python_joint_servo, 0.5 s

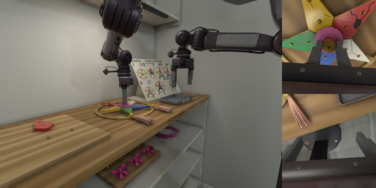R joints -16 3 -15 118 -6 -101 21, 351 -135 994, 0 0 -100, 0 -100 0, 110. L joints 37 5 -31 50 -66 -67 147, 534 86 912, 0 0 -100, 86 -51 0, 27. Torso joints 945. Base. Camera -99 456 1085, 79 -59 -19, -60 -80 -1
right.servo_j([-0.281, 0.056, -0.265, 2.055, -0.106, -1.770, 0.373])
right.gripper.move(0.110)
left.servo_j([0.638, 0.089, -0.541, 0.867, -1.159, -1.163, 2.569])
left.gripper.move(0.027)
torso.move(0.945)
base.move(0.000, 0.000, 0.000)

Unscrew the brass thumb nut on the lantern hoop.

left.servo_j([0.634, 0.085, -0.529, 0.871, -1.157, -1.173, 2.592])
left.gripper.move(0.038)
